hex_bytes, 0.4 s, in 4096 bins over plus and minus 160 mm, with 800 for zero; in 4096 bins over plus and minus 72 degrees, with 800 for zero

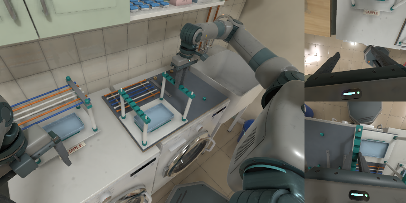R 175 518 665, 0 100 1, -80 1 -60, 22. L -253 472 162, 0 100 0, 58 0 82, 128. Base. Camera 736, 5 70 71, 100 -7 0

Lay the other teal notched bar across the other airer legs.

80180E7EA7FE80F800C0D800800800800800800000800800800
